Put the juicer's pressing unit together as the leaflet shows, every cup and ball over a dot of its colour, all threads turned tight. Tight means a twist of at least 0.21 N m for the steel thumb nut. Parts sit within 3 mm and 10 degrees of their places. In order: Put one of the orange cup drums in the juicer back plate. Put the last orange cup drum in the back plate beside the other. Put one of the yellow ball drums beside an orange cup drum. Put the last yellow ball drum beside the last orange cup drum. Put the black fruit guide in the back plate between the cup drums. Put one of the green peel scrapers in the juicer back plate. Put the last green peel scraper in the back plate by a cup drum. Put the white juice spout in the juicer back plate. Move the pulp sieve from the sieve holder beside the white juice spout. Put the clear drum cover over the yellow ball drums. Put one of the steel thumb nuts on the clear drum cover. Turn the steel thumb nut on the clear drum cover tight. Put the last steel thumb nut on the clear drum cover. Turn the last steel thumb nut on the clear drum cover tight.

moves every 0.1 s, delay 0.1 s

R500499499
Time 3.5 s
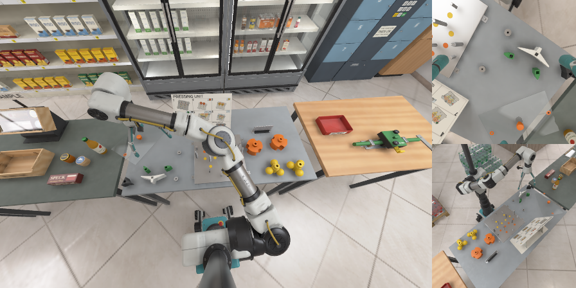C560 R417647343500600500401500488175t500404700i583548700m417548700e499607314

R500496498e496508503
R500488497e492512505
R500479497e491504503
R500472498e492489497
R500471498e495478494
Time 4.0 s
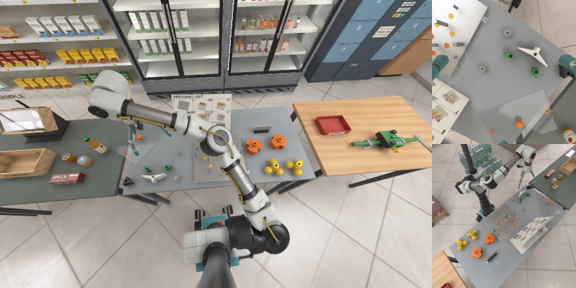C561 R417646345500600500401500488175t500404700i583548700m417548700e497613317

R500476499e497477495
R500486500
hold
hold
hold
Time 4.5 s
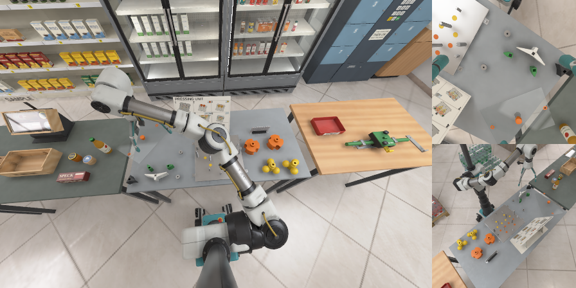C560 R417648350500600500401500488175t500404700i583548700m417548700e495614321

hold
hold
hold
R512504502500502500500t500503500i497499500m503499500e518497510
R526510505500503500500t500509500i492496500m508496500e538492519
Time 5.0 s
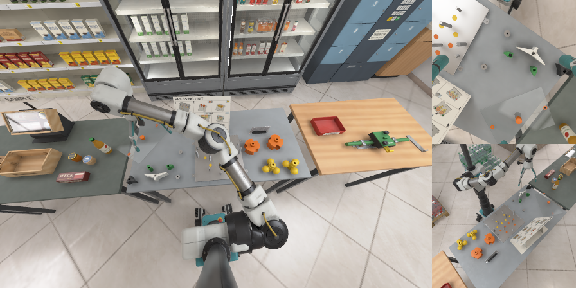C560 R417647350500600500401500488175t500404700i583548700m417548700e495614320

R546519510500506500500t500512500i490494500m510494500e563486527
R561526513500508500500t500511500i491494500m509494500e577482526
R571531514500509500500t500511500i491494500m509494500e585488525
R576533514499510500500t500511500i491494500m509494500e585500523
R576535514499510500500t500511500i490495500m510495500e582511520
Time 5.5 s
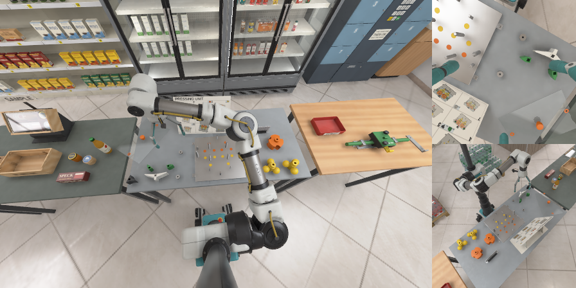C560 R438657355500600501400500498145t500422700i568539700m432539700e521608330

R576535515499510500500t500511500i490495500m510495500e578517516
R574534515499510500500t500511500i490495500m510495500e576519510
R574534515499510500500t500511500i490494500m510494500e573520505
R573534515500510499500t500511500i490494500m510494500
R573534516500510499500t500511500i490494500m510494500
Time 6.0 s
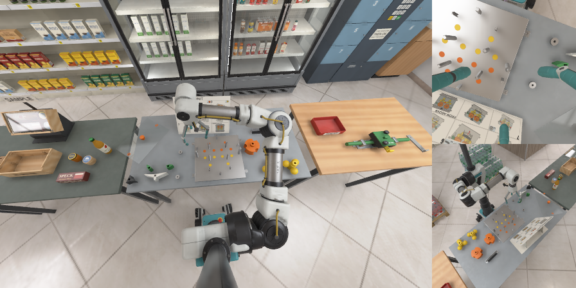C560 R471672362499600500401499514109t500440700i553531700m447531700e555614335

R573534515500510499500t500511500i490494500m510494500
R574534515500510499500t500511500i490494500m510494500e565525487
R574534515500510499500t500512498i485491498m515491498e562524483
R574534516500510499500t500501500i499499500m501499500e558524480
R573534516500510500500t500505499i494496499m506496499e556526477
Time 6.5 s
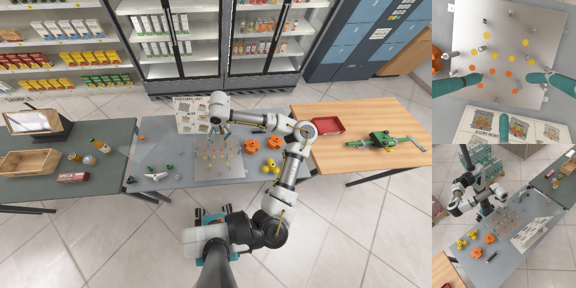C560 R502688369499600500404499528068t500458699i535520699m465520699e583624331

R574534516500510500500t500498501i504502501m496502501e553526474
R574533515500510499500e549524472
R574534515500510499500
R573534515500510499500
R573534516500510499500
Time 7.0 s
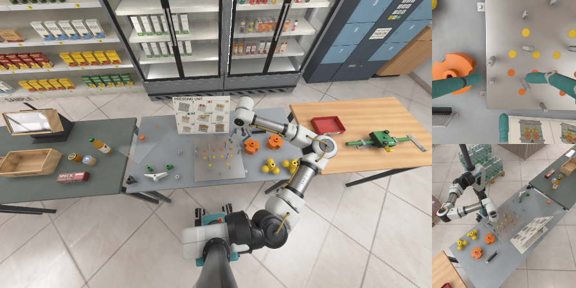C560 R534703376499600500409499542074t500457700i538521700m462521700e605634320

R570533515501510499500
R563533513501509499500
R544530509501507499500
R526527505
R510518502
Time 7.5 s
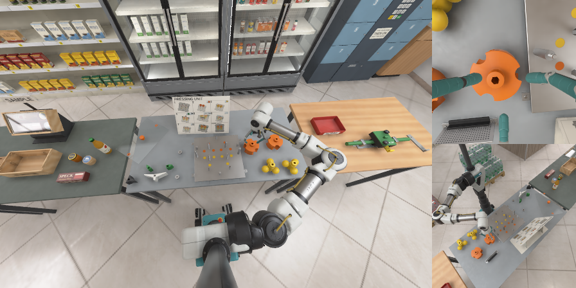C560 R560717382500600500416500554074t500456700i538521700m462521700e617644310

hold
hold
hold
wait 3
R498497498
hold
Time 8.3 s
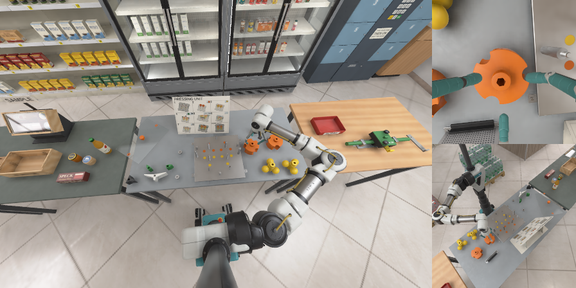C560 R562721382500600500416500554074t500456700i538521700m462521700e618646309

R498497498
hold
hold
R501510497t500502500i498499500m502499500
R504522496500501501500t500505500i495498500m505498500
R504531496t500505500
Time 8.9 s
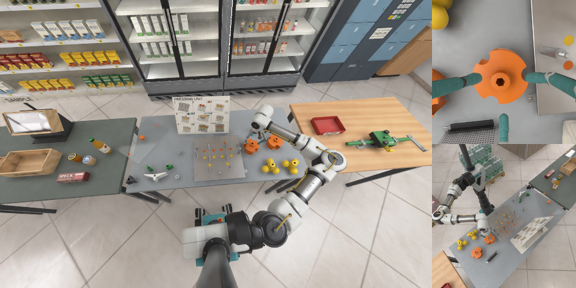C560 R562721382500600500416500554074t500457700i538521700m462521700e618646309

R503530498t500505500i495497500m505497500
R500521498t500505500i496497500m504497500
Rt500505500i495497500m505497500
Rt500505500i495497500m505497500
Rt500505500i495497500m505497500
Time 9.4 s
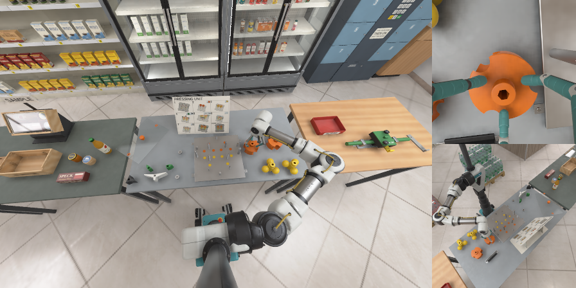C560 R564732381499600500417499555057t500465700i530517700m470517700e619650308

Rt500505500i495497500m505497500
Rt500505500i495497500m505497500
Rt500505500i495497500m505497500
Rt500505500i495497500m505497500
Rt500505500i495497500m505497500
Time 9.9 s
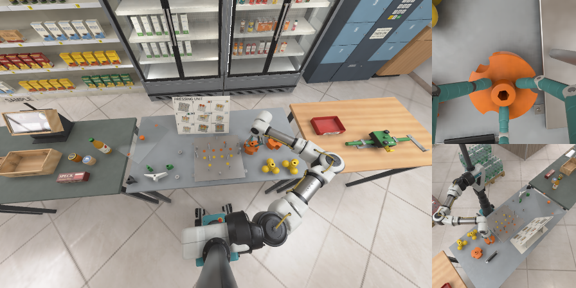C560 R564732381499600500417499555040t500473700i522513700m478513700e619650308

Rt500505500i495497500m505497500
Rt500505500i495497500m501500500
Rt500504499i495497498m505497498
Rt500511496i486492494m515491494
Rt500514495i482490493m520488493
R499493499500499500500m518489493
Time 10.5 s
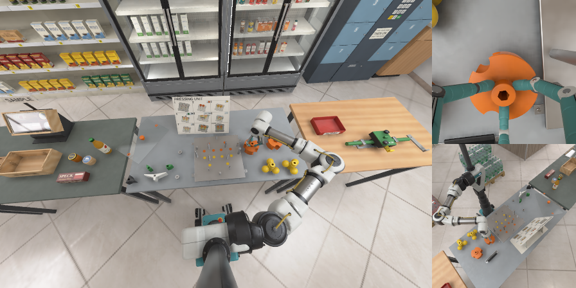C560 R564732381499600500417499555030t500478700i518510700m482511700e619650308

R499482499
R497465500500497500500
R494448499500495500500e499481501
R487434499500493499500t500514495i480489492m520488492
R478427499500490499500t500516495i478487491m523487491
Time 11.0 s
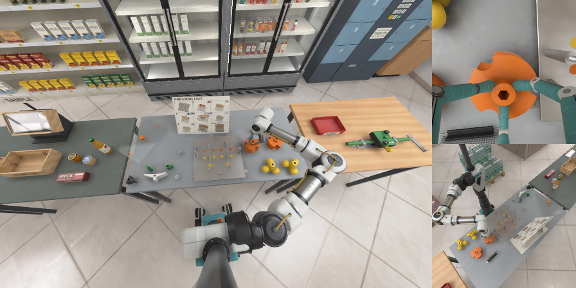C560 R563724381499600500415499552028t500479699i517510699m482510699e619648307

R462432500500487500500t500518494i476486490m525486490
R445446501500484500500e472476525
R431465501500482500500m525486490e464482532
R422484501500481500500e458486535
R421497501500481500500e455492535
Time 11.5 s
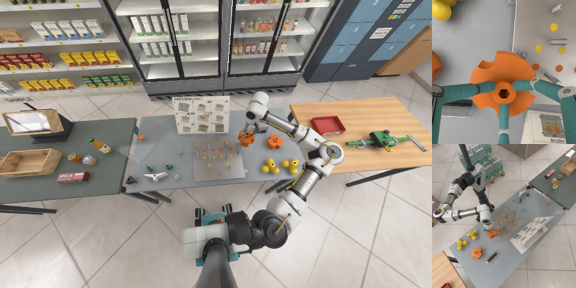C560 R546698382499600500406499535027t500480698i517510699m482510699e609637316

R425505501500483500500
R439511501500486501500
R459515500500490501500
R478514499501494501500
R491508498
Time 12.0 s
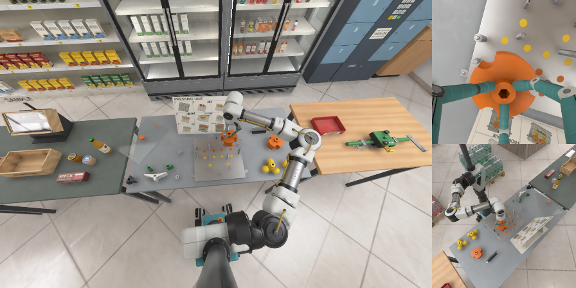C561 R518701383500600500401500512027t500480698i517510699m482510699e593635329

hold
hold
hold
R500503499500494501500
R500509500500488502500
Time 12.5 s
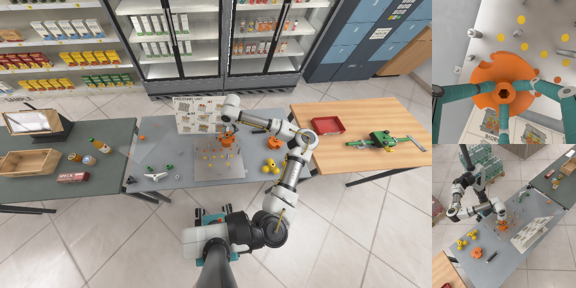C561 R516704383499600500400499509027t500480698i517510699m482510699e592637330

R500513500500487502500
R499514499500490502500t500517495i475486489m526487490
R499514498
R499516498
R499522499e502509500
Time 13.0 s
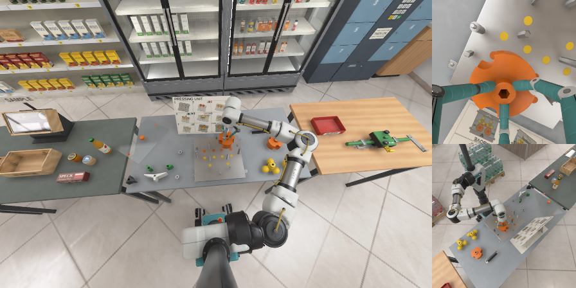C561 R516709383496600500400496495027t500480698i517510699m483511699e593641330

R499528499e502511500
R499532499
R499533498
R499530498
R499524499
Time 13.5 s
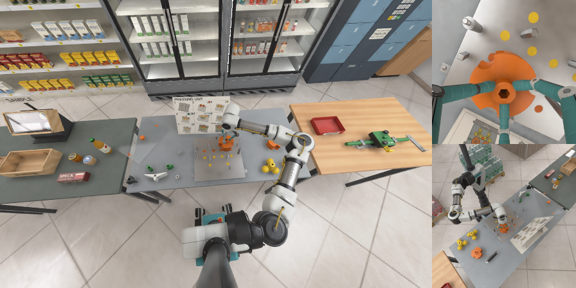C560 R516723384496600500400496495027t500480698i517510699m483511699e593646331

R499514499
hold
hold
Ri474487489
hold
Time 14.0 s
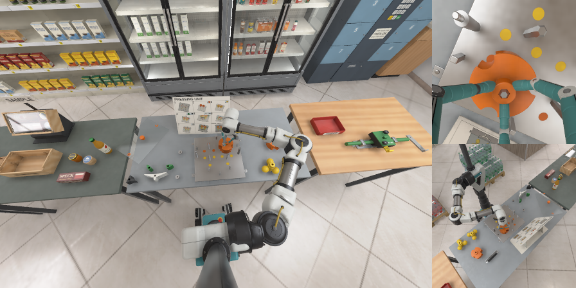C560 R516729384496600500400496495029t500479699i518510700m482511700e593650331

hold
Rt500508498i487493496m513493496
Rt500499500i500499500m501500500
R499498498i501500500m499500500
Rt500499500i501501500m499501500
R499497498t500499500i501501500m499501500
R499494499t500498500i502501500m498501500
R500485499500499500500t500490500i508505499m492505499
R505478499500498500500t500488501i510506500m490506500
R520477501500495500500m492504500
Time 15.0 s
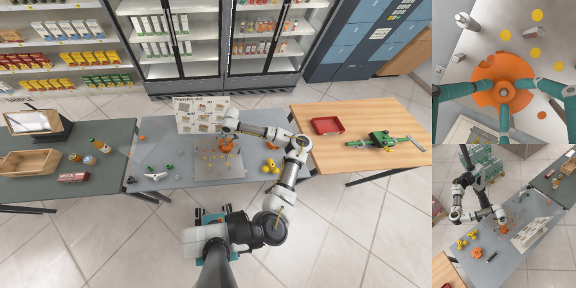C561 R516727384496600500400496494043t500472699i524514699m476514699e593649331

R539482502500492499500e524491484
R559489503500488499500i502501500
R573494504501485499500
R580496505501483499500
R583497505501483499500
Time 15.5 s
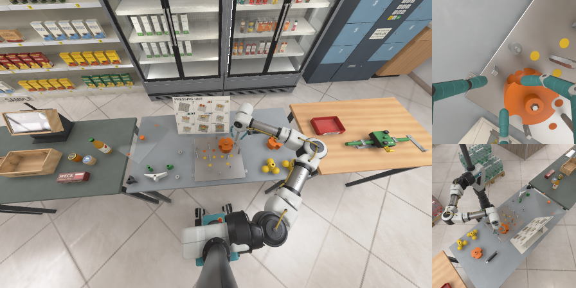C560 R537721385497600500402497479057t500465700i530518700m470517700e604646323

R583497505500483499500e534502467
R582498505500482498500e530500467
R582497505501482498500
R582497505501482498500
R582498505500483498500
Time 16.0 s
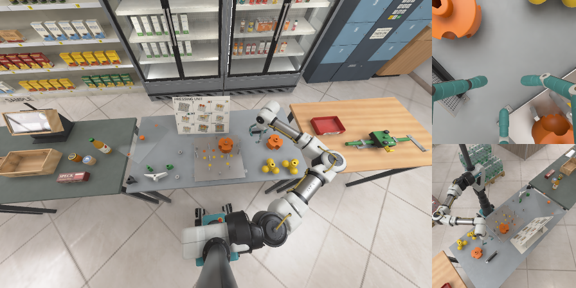C560 R573720388498600500411498454057t500465700i530518700m470517700e618647308

R581498505500483499500
R575499505501484499500
R566502503501486499500
R546508502501490498500e504503495
R526513501500494498500e501502498
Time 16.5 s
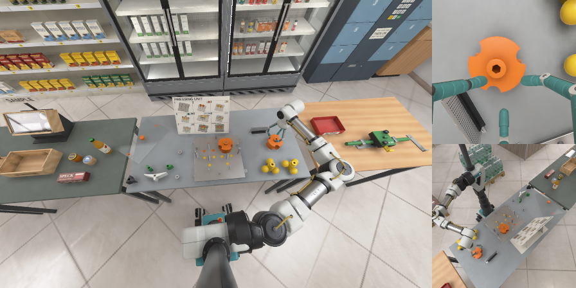C560 R605721390498600500424499435057t500465700i530518700m470517700e624650300

R510512500500497499500
hold
hold
hold
hold
R499506499t500505500i496497500m504497500
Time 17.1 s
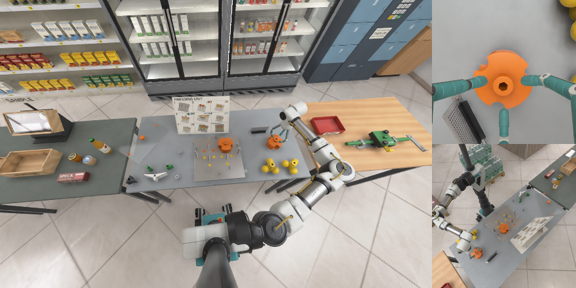C560 R610725390499600500427499432057t500465700i530518700m470517700e625650299

R500514499
R501519499t500505500i495497500m504498500
R500518499t500506500i495498500m505498500
R500512499i495498500m505498500
R499505499t500506500i495498500m504498500
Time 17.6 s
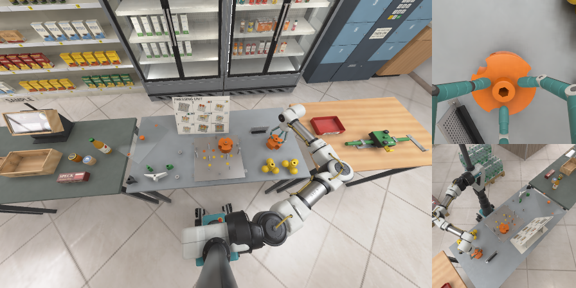C560 R610730390499600500427499432045t500472700i525514700m475514700e625652299

Rt500506500i496497500m504497500
Rt500506500i496497500m504497500
Rt500501500i496497500m500499500
Rt500502500i499499500m501499500
Rt500509497i491495497m510494497
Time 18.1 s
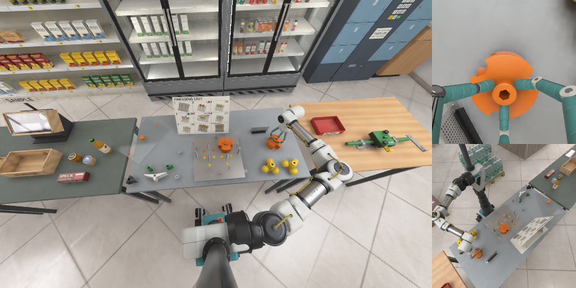C560 R610732391499600500427500432033t500478700i520511700m479512700e625652299

Rt500516495i484491494m518490494
Ri483490493m519489493
hold
R498493499
R496483499i484490494
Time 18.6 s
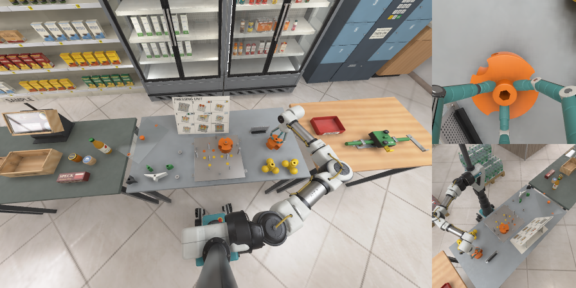C560 R610732391499600500427499432030t500480699i518511699m481512699e625652299

R485474499501503499500t500514495i483489493m519488493
R466468500501508500500t500516495i480488493m521487492
R447468501500512500500t500518494i478487492m524486491e490490515
R432471503500515500500t500519494i477486491m525485490e485488522
R424475503499516500500
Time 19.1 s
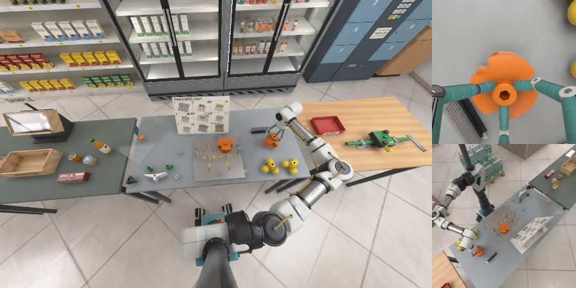C560 R601723391500600501422500438029t500481699i517511699m481511699e623650301

R421477503500517500500
R421477501500517500500
R420477500500517500500e473490530
R420477498500517501500e470488530
R421478497500517501500e468486529
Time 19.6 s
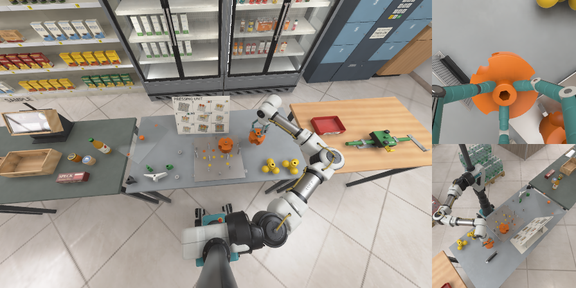C561 R569713392500600500409500458029t500481699i517511699m481511699e614645312

R421479494500517501500
R421478492500517500500
R421477489500517500500
R421478487500517500500e459485525
R422478485500517501500e458485523
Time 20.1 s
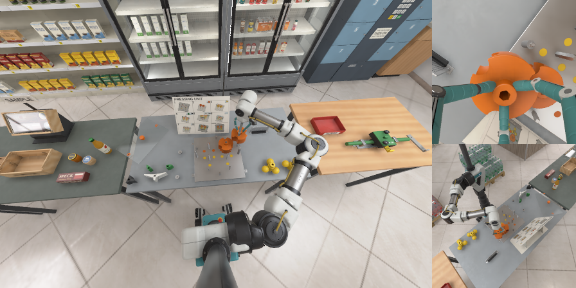C561 R535705391500600500402500483029t500481699i517511699m481511699e599639325

R423478483500517501500e456484521
R423479482500517501500e453486520
R422483481500517500500e449484518
R427492482500516500500i478485491m526486490
R435507484500514501500
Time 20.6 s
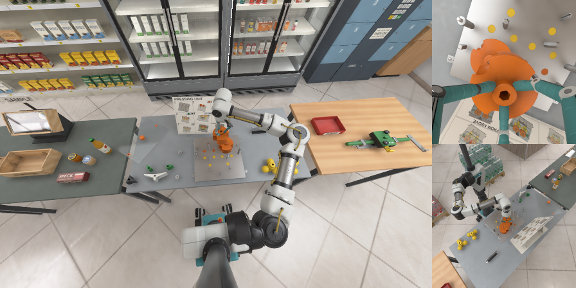C561 R502697385500600500400500508029t500481699i517511699m481511699e579632335

R452521488500511501500
R473527493500508501500
R489523496
R497513497
hold
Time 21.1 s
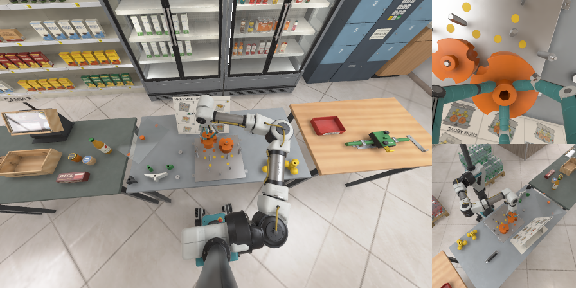C561 R484704380500600500403500524029t500481699i518511699m481512699e567634339

hold
hold
R499503499501497501500
R499508499502494502500
R499512499502494501500
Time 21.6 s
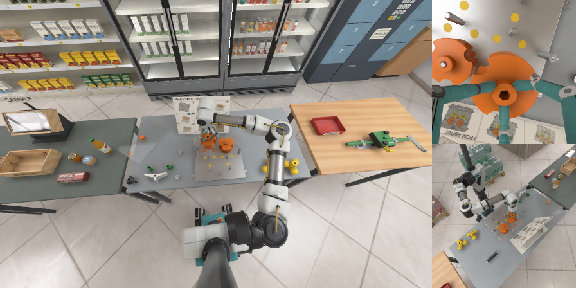C561 R484707380499600500403499522029t500481699i518511699m481512699e567635340

R499513499e503506500
R499515499e500505501
R499517499
R499523499500500500500
R499527499
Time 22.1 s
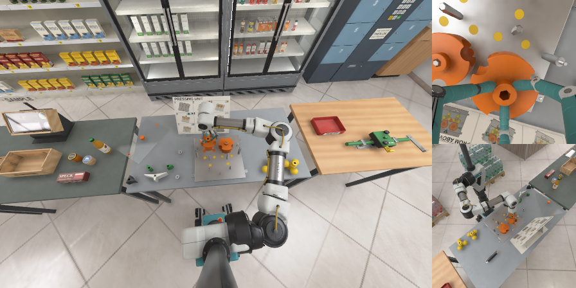C561 R484714381498600502402498518029t500481699i518511699m481512699e568638340

R499531498
R499531499
R499528498
R499522499
R499513498t500518494i476486490m525485489
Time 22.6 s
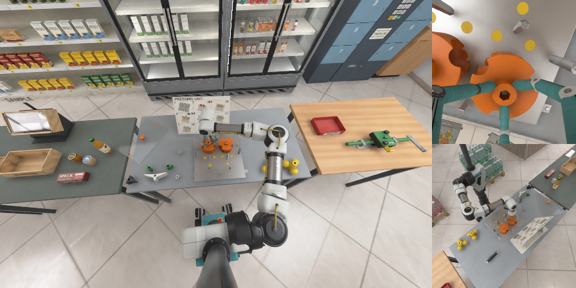C561 R483727381498600501402498518029t500481699i518510699m481512699e568645341

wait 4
Rt500514496i482489493m519489493
Rt500505499i494496498m507496498
R499498499t500499500i501500500m499500500
Rt500499500i501501500m499501500
R499497499t500498500i501501500m499501500
R500493499t500498500i502501500m499501500
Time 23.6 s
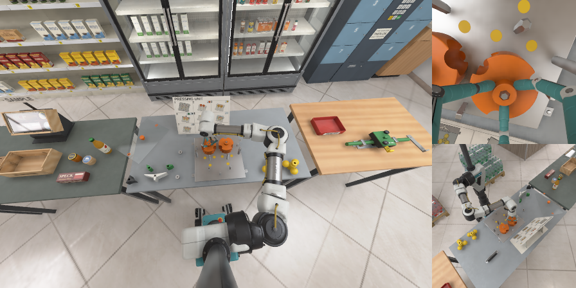C561 R483729381498600502402498518033t500478699i519512699m479512700e568647341

R500482499t500494500i505503500m496502500e501489499
R504471498t500489500i510505500m491505500
R518461494t500490500
R536458489
R556466485t500498500i502501500
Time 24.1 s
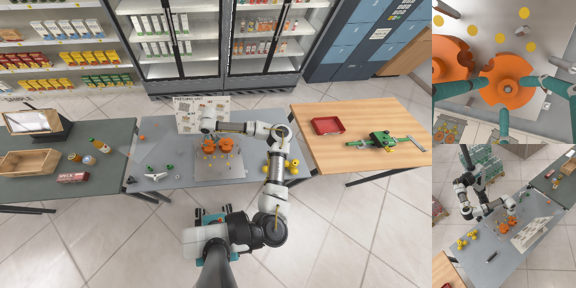C561 R487719380498600502402498518055t500467699i529517699m471517700e571642340

R570480481t500499500e564492472
R578493479499500499500e568498466
R580499478
R580502478
R580503478
